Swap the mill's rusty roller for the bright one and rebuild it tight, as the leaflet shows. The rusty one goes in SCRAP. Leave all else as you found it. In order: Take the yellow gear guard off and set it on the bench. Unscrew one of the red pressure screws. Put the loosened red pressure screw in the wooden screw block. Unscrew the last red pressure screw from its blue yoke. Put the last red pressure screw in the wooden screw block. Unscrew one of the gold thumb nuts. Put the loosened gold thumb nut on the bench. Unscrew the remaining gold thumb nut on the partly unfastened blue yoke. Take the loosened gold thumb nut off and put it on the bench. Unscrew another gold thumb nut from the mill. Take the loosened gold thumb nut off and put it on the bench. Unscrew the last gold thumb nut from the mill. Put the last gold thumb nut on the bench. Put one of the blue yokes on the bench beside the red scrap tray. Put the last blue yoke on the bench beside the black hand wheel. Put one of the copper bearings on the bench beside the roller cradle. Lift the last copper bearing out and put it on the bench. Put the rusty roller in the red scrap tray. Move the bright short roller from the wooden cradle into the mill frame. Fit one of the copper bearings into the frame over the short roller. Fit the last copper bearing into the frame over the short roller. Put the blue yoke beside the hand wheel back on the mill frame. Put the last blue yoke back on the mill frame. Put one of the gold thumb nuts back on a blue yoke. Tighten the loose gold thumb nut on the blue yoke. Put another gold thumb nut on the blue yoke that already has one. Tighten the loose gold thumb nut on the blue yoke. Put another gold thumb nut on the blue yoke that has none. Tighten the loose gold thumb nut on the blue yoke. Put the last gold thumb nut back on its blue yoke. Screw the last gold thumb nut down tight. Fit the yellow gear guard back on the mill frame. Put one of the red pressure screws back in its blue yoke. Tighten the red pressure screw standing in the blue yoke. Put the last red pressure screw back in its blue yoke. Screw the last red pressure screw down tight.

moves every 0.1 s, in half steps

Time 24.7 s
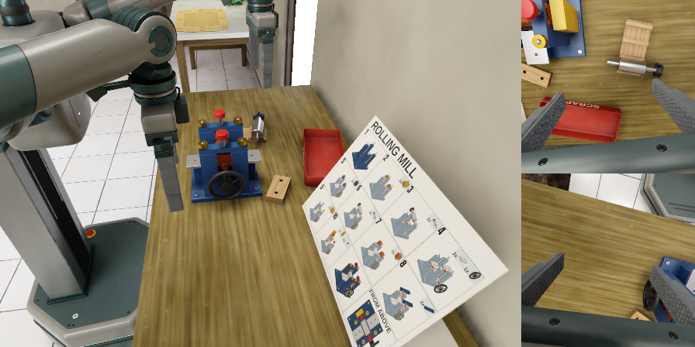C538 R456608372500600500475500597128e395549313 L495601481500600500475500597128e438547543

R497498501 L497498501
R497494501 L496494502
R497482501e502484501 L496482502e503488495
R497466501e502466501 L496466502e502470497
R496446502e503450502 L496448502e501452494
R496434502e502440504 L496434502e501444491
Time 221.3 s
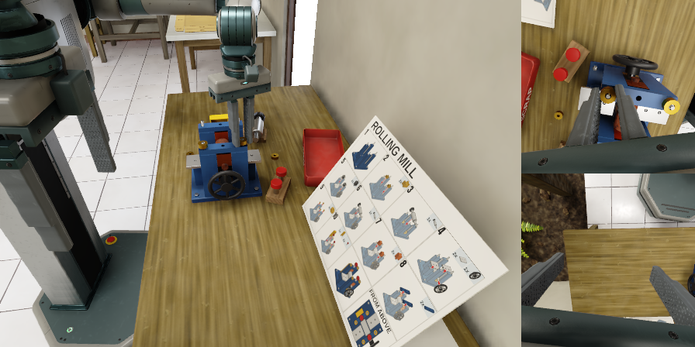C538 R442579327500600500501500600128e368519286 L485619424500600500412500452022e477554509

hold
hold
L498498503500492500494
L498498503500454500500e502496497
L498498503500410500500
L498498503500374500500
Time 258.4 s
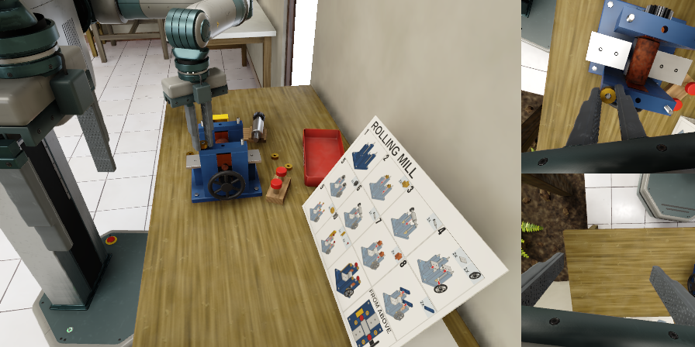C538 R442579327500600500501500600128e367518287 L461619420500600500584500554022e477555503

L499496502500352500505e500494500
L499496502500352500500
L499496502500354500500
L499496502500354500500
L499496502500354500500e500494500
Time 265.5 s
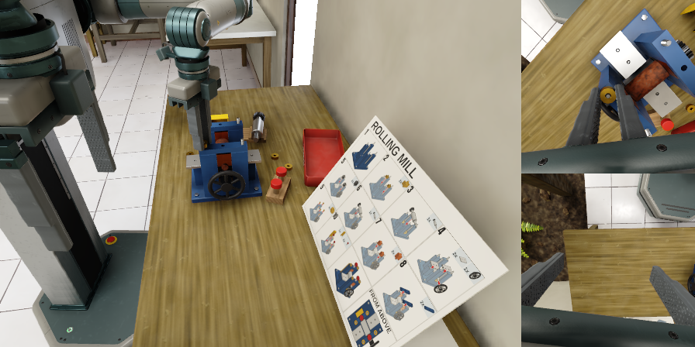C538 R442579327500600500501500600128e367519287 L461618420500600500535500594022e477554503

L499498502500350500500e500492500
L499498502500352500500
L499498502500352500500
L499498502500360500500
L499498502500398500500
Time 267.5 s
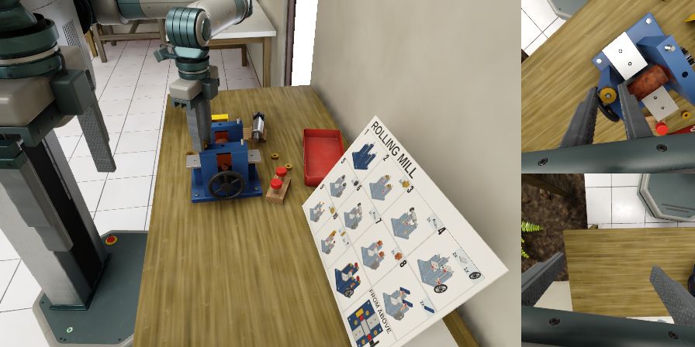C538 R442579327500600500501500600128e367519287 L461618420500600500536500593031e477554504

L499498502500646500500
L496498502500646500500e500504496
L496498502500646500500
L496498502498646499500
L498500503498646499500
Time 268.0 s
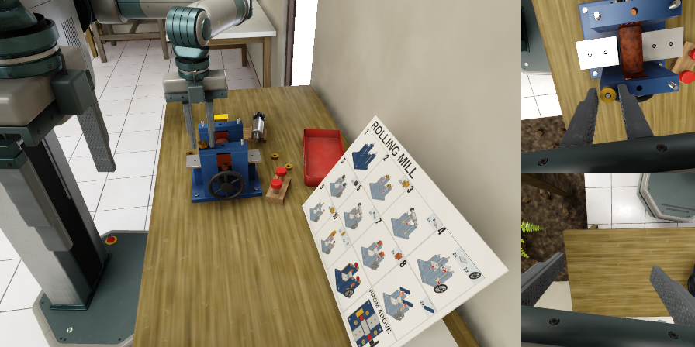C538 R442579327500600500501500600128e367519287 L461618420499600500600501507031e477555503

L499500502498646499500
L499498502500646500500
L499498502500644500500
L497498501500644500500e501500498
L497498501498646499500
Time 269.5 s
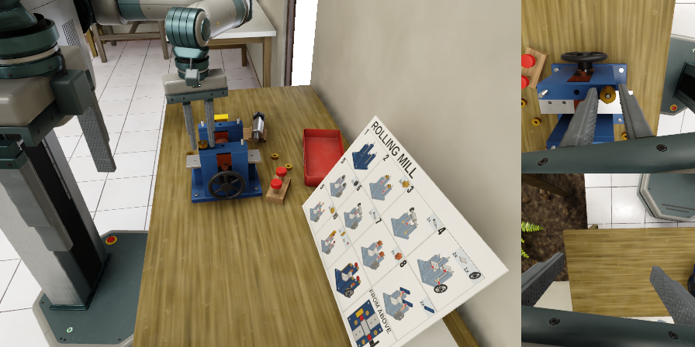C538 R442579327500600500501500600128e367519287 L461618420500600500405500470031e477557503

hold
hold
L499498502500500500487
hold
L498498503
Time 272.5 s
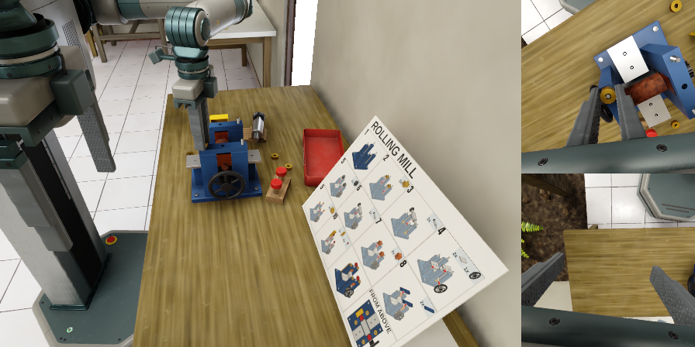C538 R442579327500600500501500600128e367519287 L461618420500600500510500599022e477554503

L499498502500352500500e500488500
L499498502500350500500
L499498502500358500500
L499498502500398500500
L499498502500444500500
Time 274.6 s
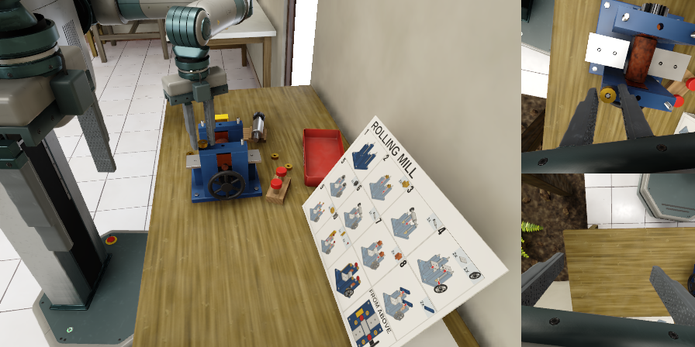C538 R442579327500600500501500600128e367519287 L461618420500600500591500540031e477555503

L497500501500646500500
L499498502500646500500
L498498503500646500500e501500503
L498498503498646499500
L498498503498646499500
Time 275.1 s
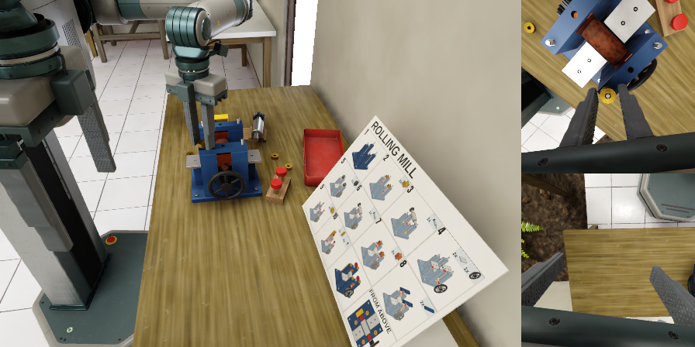C538 R442579327500600500501500600128e367519287 L461618420500600500582500443031e477555503

L497500501500646500500
L497498501500646500500
L497498501500646500500
L499498502498646499500
L499498502498644499500
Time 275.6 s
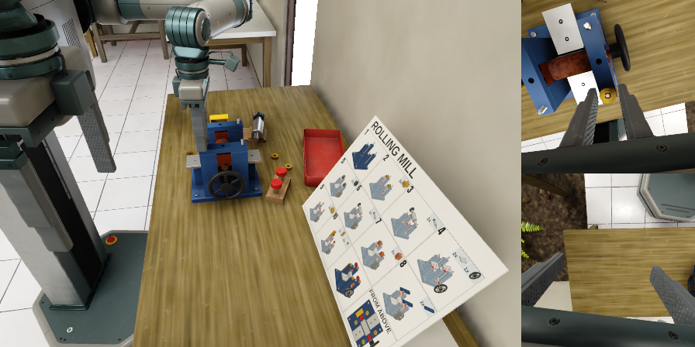C538 R442579327500600500501500600128e367519287 L461618420500600500493500400031e477557503

L499498502500644500500
L498498503500646500500e500496496
L498498503500646500500
L498498503500642500500
L499498502500616500500
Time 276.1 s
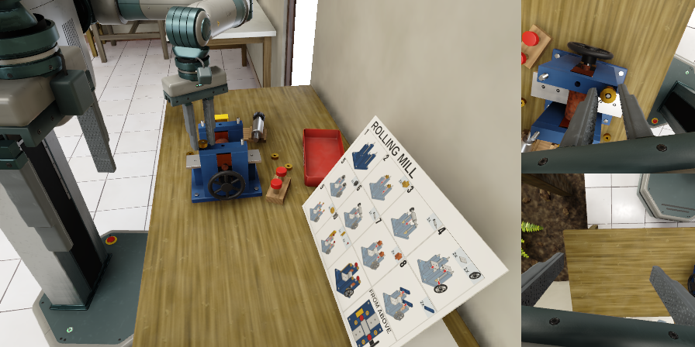C538 R442579327500600500501500600128e367519287 L461618420500600500411500454031e477557503

L497498501500586500500
L497498501500548500500
hold
L498498503498508499500
L498498503498502499487
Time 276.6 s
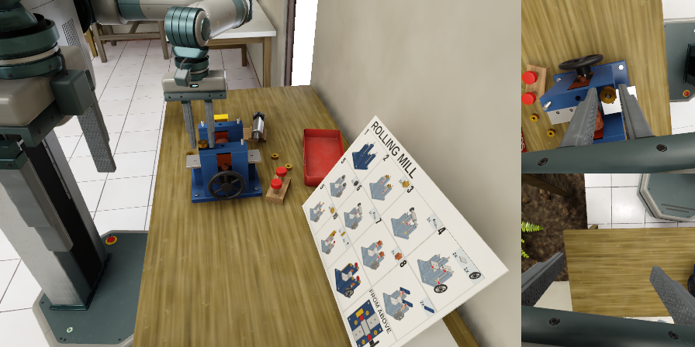C538 R442579327500600500501500600128e367519287 L461618420500600500400500491031e477557503

hold
hold
hold
L499498502500492500494
L499498502500454500500
L499498502500408500500
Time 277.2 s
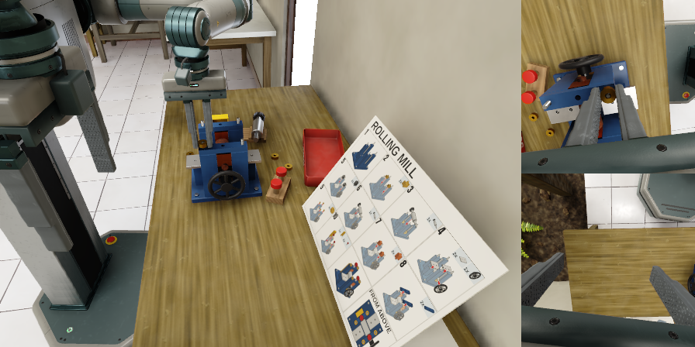C538 R442579327500600500501500600128e367519287 L461618420500600500401500486022e477557503

L499498502500372500500
L499498502500358500500e501496498
L499498502500354500500
L499498502500352500500
L499498502500352500500
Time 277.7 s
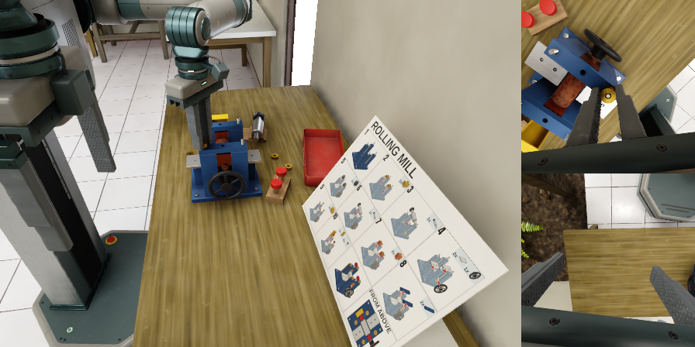C538 R442579327500600500501500600128e367519287 L461618420500600500455500411022e477557503

L499498502500352500500
L499498502500352500500
L499498502500352500500e499494497
L499498502500352500500
L499498502500352500500
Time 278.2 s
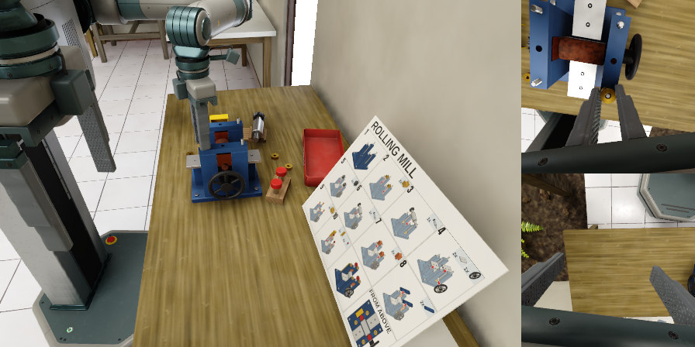C538 R442579327500600500501500600128e367519287 L461618420500600500554500416022e477556503

L499498502500352500500
L499498502500352500500
L499498502500352500500
L499498502500352500500e500492493
L499498502500352500500
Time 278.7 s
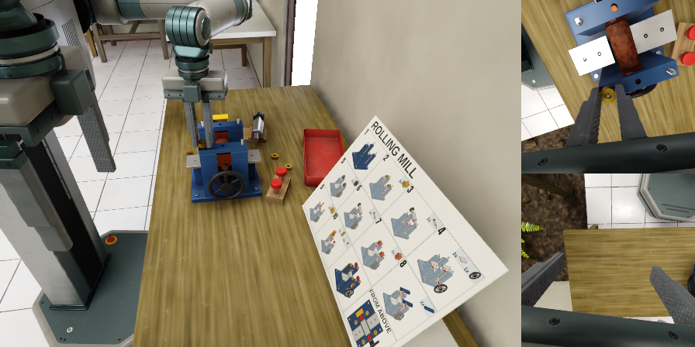C538 R442579327500600500501500600128e367519287 L461618420500600500600500494022e477555504

L499498502500352500500
L499498502500352500500
L499498502500352500500e499492497
L499498502500352500500
L499496502500352500500
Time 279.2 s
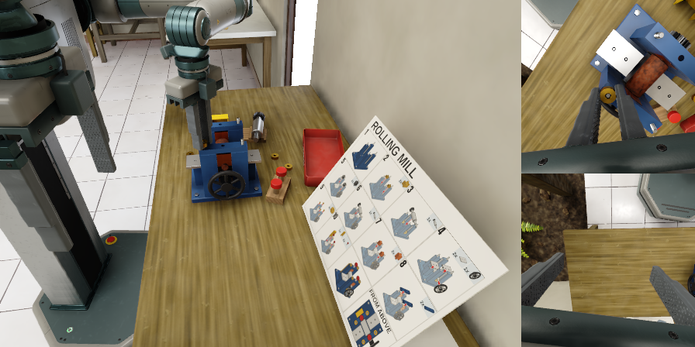C538 R442579327500600500501500600128e367519287 L461618420500600500546500589022e477554504

L499496502500352500500
L499494502500352500500
L499494502500352500500
L499492502500358500500
L499492502500398500500
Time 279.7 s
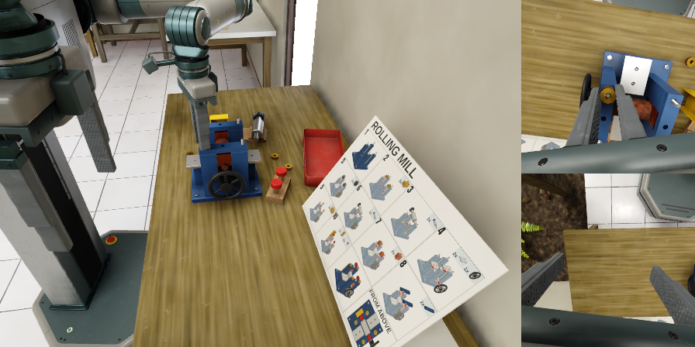C538 R442579327500600500501500600128e367519287 L461618420500600500456500590022e477553504

L499492502500442500500
hold
hold
hold
hold
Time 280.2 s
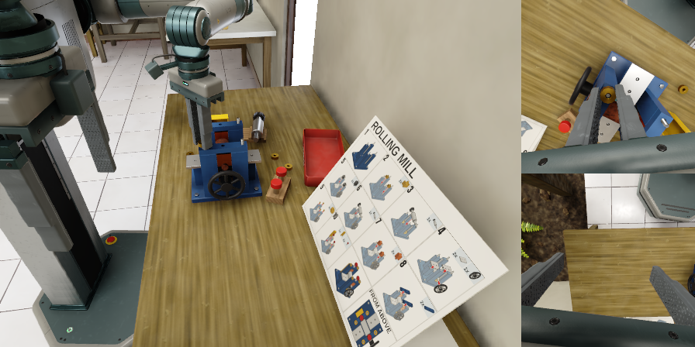C538 R442579327500600500501500600128e367519287 L461618420500600500427500569022e477553504

L499494502500548500510
L499496502500594500509e500498500
L496500502500630500500
L496504502500642500500
L497502501500644500500
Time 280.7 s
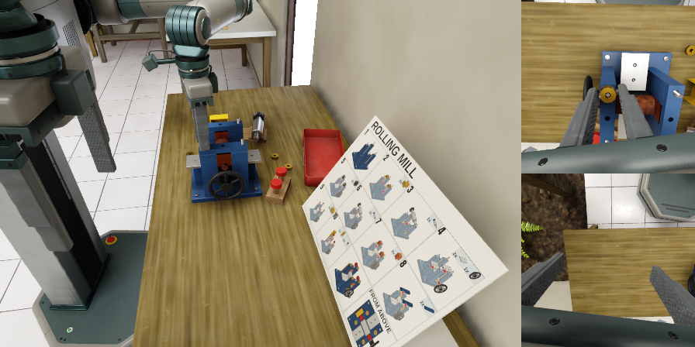C538 R442579327500600500501500600128e367519287 L461618420500600500468500595031e477553504

L497500501500646500500
L497498501500646500500
L498498503500646500500e500502496
L498498503500646500500
L498498503500646500500
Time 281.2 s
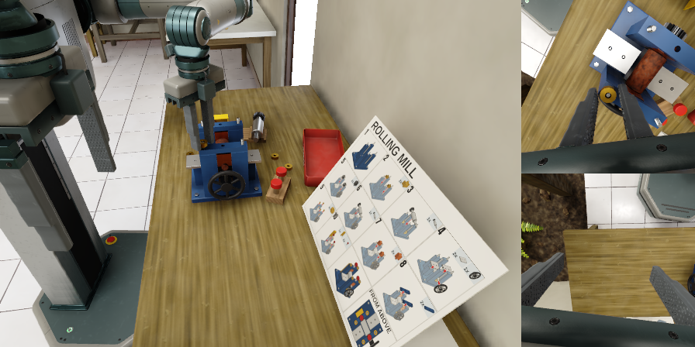C538 R442579327500600500501500600128e367518287 L461618420500600500565500576031e477554503

L496500502500646500500
L499500502498646499500
L499498502498646499500
L499498502498644499500
L498498503500644500500
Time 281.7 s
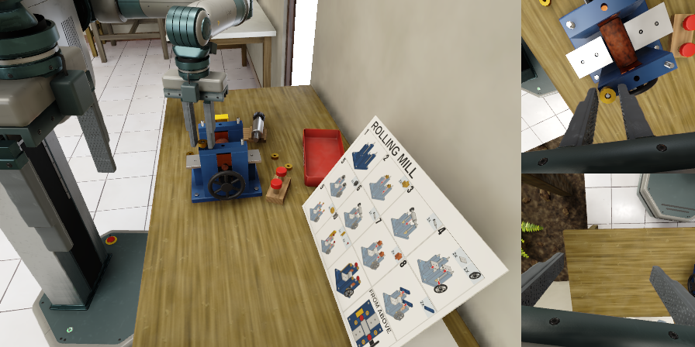C538 R442579327500600500501500600128e367519287 L461618420500600500599500484031e477556504

L497498501500646500500
L497498501500646500500
L497498501500646500500
L498498503498646499500
L498498503498646499500
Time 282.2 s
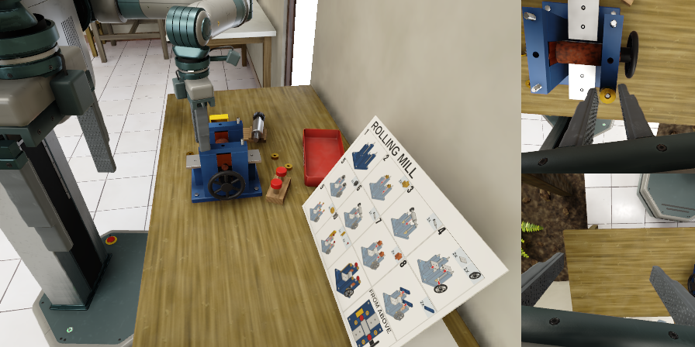C538 R442579327500600500501500600128e367518287 L461618420500600500527500404031e477556503

L498498503498646499500
L499498502500646500500
L497498501500646500500
L497498501500646500500
L496498502500644500500
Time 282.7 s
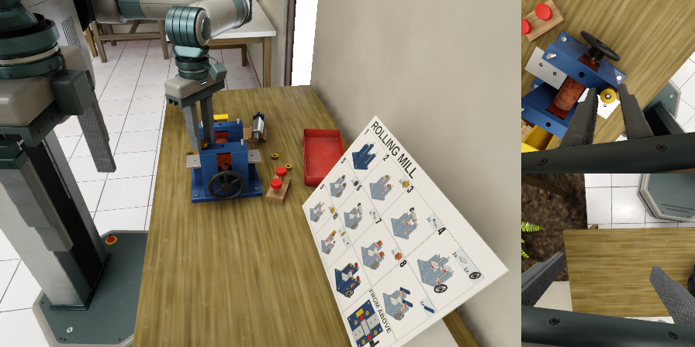C538 R442579327500600500501500600128e367518287 L461618420500600500439500420031e477557503

L498498503500640500500
L498498503500616500500
L499498502498586499500e501494498
L499498502498550499500
hold
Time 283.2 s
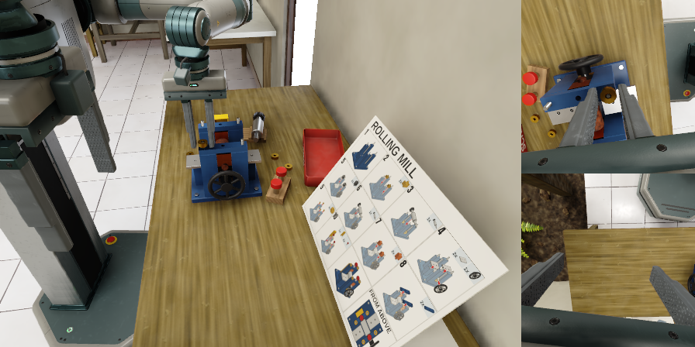C538 R442579327500600500501500600128e367519287 L461618420500600500400500495031e477557503

hold
L497498501500500500487
hold
hold
L499498502500500500500
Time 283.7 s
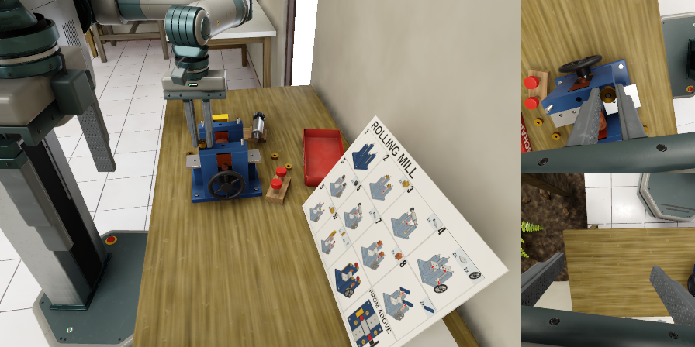C538 R442579327500600500501500600128e367519287 L461618420500600500400500497022e477557503

L499498502500492500494
L499498502500454500500
L499498502500408500500
L499498502500374500500
L499498502500358500500
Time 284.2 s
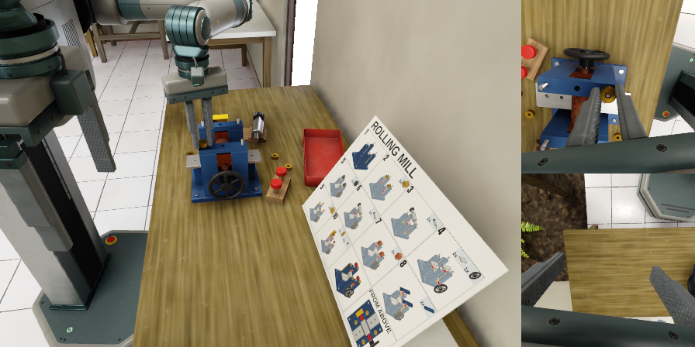C538 R442579327500600500501500600128e367519287 L461618420500600500413500451022e477557503

L499498502500354500500
L499498502500352500500
L499498502500352500500
L499498502500352500500e500494500
L499498502500352500500
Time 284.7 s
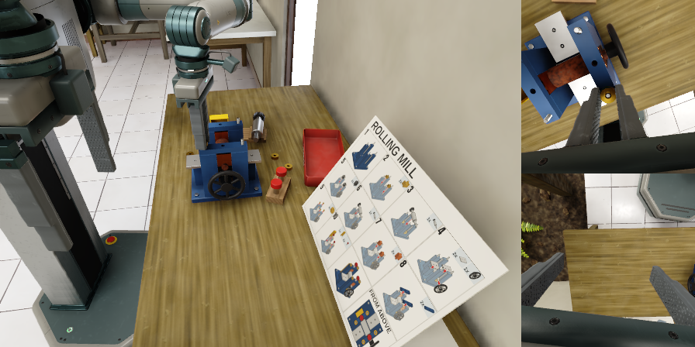C538 R442579327500600500501500600128e367519287 L461618420500600500499500400022e477557503

L499498502500352500500
L499498502500352500500
L499498502500352500500
L499498502500352500500
L499498502500352500500e500492500
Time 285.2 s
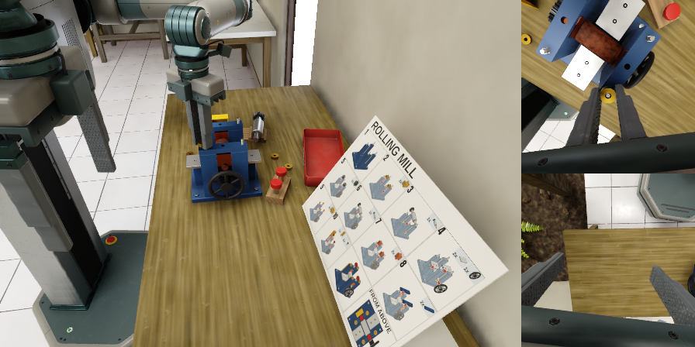C538 R442579327500600500501500600128e367519287 L461618420500600500586500449022e477556503

L499498502500352500500
L499498502500352500500
L499498502500352500500
L499498502500352500500
L499498502500352500500
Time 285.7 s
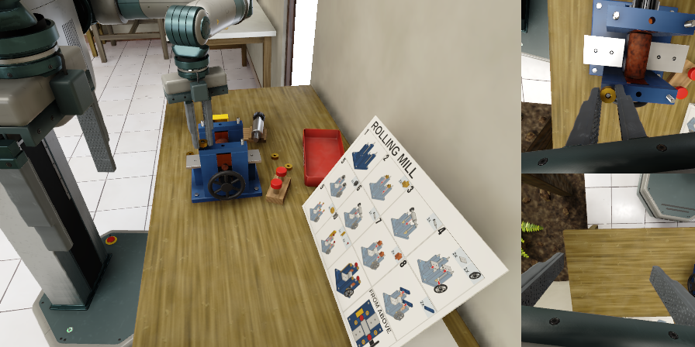C538 R442579327500600500501500600128e367519287 L461618420500600500588500548022e477555503

L499498502500352500500
L499498502500352500500e500490500
L499496502500352500500
L499496502500352500500
L499494502500352500500
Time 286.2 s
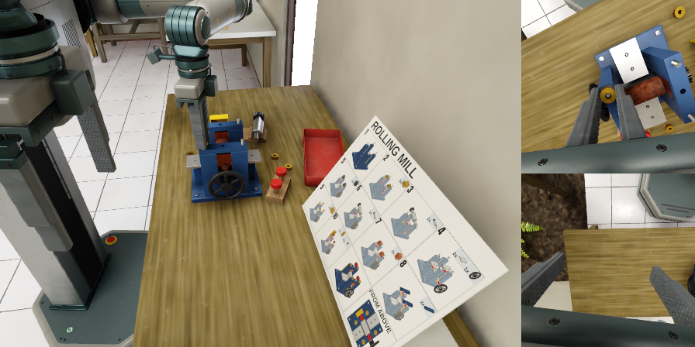C538 R442579327500600500501500600128e367519287 L461618420500600500502500600022e477553503

L499494502500352500500
L499492502500358500500
L499492502500398500500
L499492502500442500500
hold
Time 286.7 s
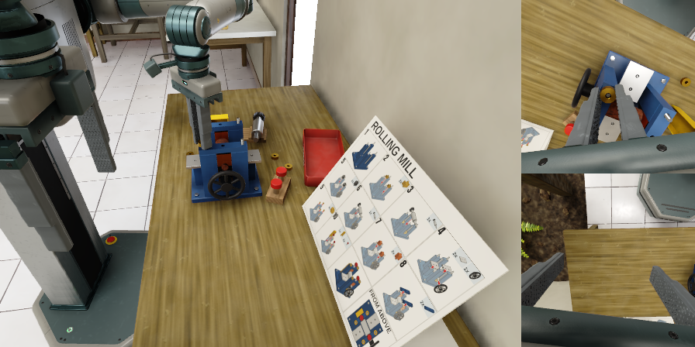C538 R442579327500600500501500600128e367519287 L461618420500600500433500574022e477552503

hold
hold
hold
L497494501500542500510
L497496501500584500509
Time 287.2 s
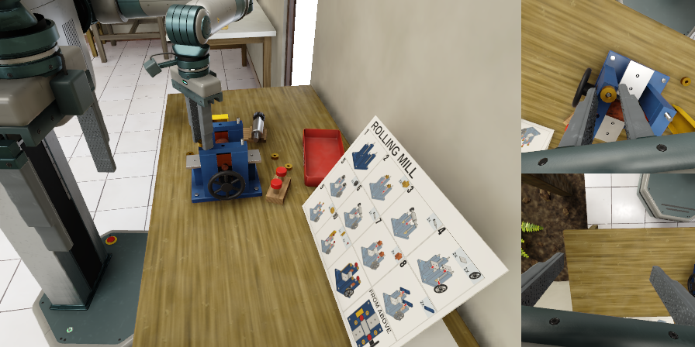C538 R442579327500600500501500600128e367519287 L462617420500600500439500579032e477552503

L496500502500620500500e500502500
L496504502500630500500
L498502503500632500500
L499500502500632500500
L499498502500632500500
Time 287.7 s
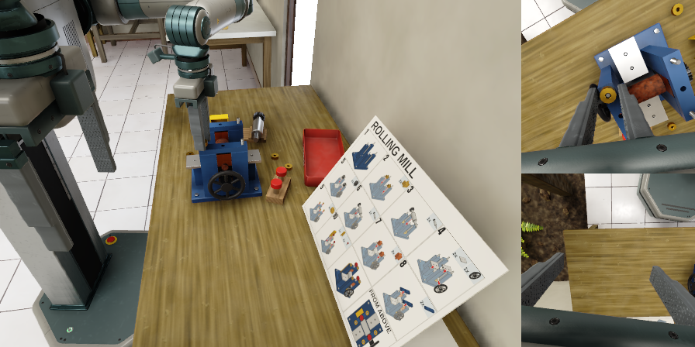C538 R442579327500600500501500600128e367519287 L461618420500600500525500597031e477553503

L499498502500632500500
L496498502500632500500
L496498502500632500500e500502496
L496498502500632500500
L499498502500632500500
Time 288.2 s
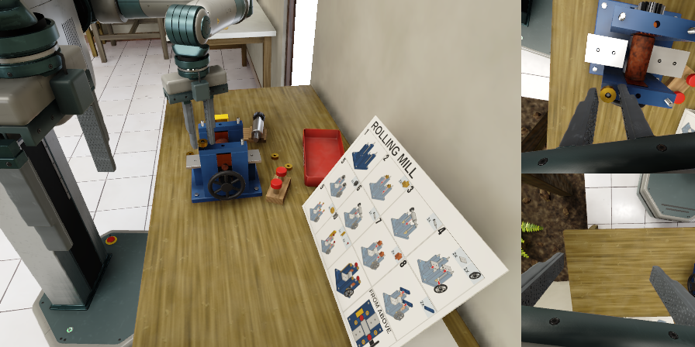C538 R442579327500600500501500600128e367519287 L461617420500600500589500546031e477554503

L498502503500632500500
L499500502500632500500
L499498502500632500500
L499498502498628499500
L497498501498608499500
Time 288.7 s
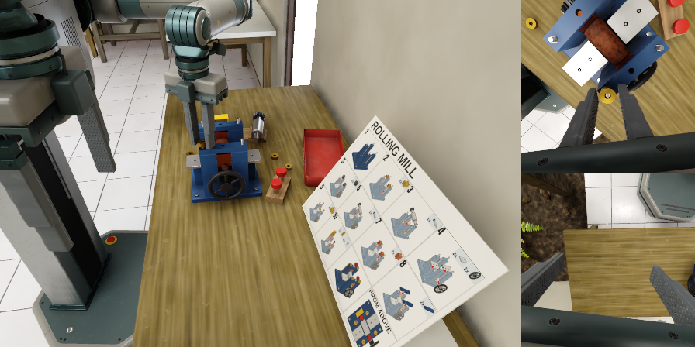C538 R442579327500600500501500600128e367519287 L461618420500600500586500448031e477555503

L496498502498582499500
L496496502500548500500
hold
L499498502
L499498502500502500481
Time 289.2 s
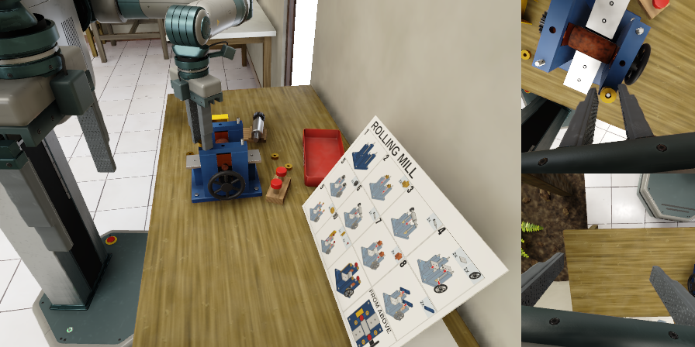C538 R442579327500600500501500600128e367519287 L461618420500600500568500426031e477556503

hold
hold
hold
L499498502500492500500
L499498502500456500500
L499498502500414500500e498492499
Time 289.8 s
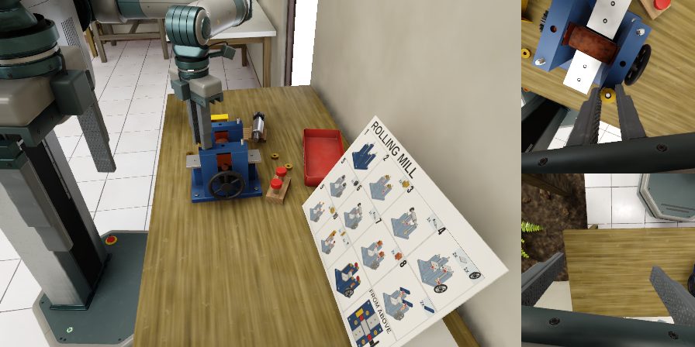C538 R442579327500600500501500600128e367519287 L461618420500600500572500430022e477556503

L499498502500380500500
L499498502500366500500
L499498502500362500500
L499498502500360500500
L499498502500360500500
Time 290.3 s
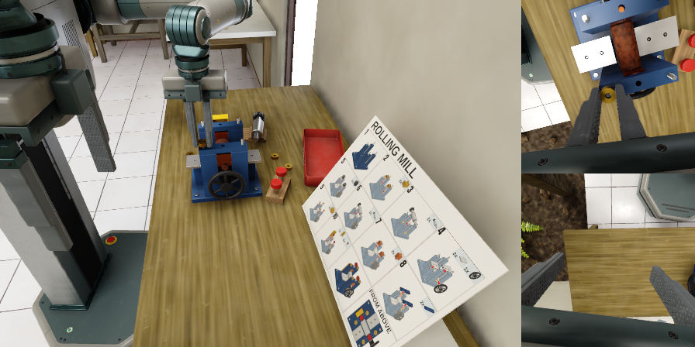C538 R442579327500600500501500600128e367519287 L461618420500600500599500512022e477555503

L498498503500360500500
L498496503500360500500
L496496502500362500500
L496496502500362500500
L497496501500362500500
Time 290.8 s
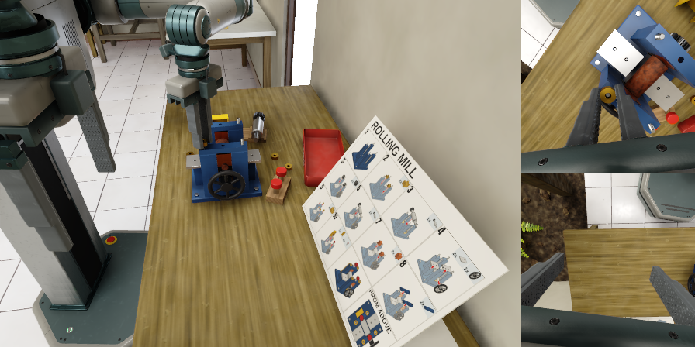C538 R442579327500600500501500600128e367519287 L461617420500600500545500590022e477554504

L499494502500360500500e500488500
L499494502500368500500
L498496503500404500500
L496498502500446500500
hold
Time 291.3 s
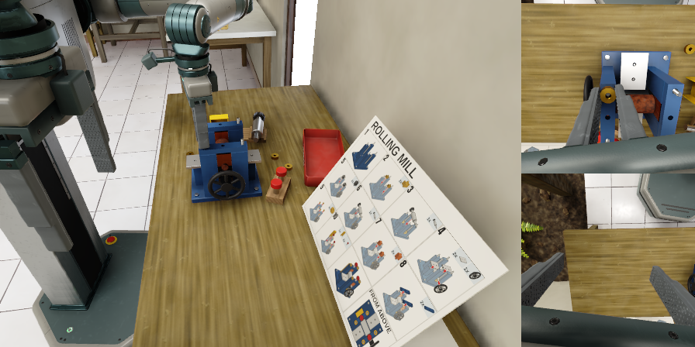C538 R442579327500600500501500600128e367519287 L461617420500600500467500594022e477552504

hold
hold
hold
L499490502
L499482502
L499476502
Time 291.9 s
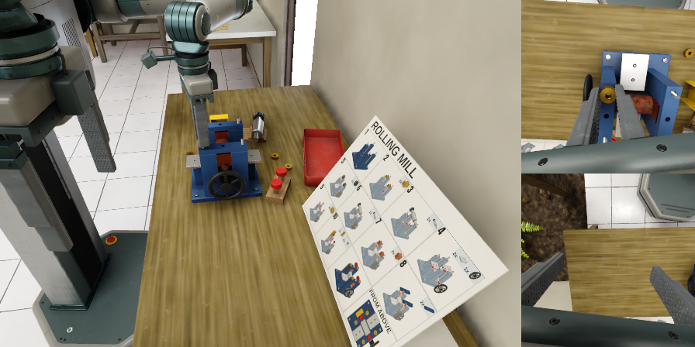C538 R442579327500600500501500600128e367519287 L461616420500600500465500594022e477551503

L497470501
L496460502
L497452501500506500500
L496454491500538500500
L495466476500574500500
